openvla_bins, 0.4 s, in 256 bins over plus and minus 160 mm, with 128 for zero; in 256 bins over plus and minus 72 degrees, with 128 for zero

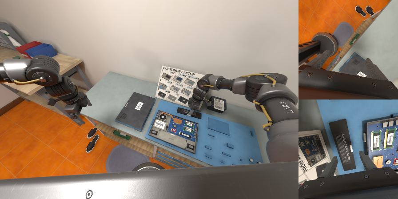R 332 83 804, -3 66 75, -31 71 -63, 67. L -362 77 570, 0 62 78, -5 -78 62, 110. Base. Camera 1582, 0 -62 -78

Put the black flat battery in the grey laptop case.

132 132 138 128 128 128 156 128 128 128 128 128 128 255 128 128 128
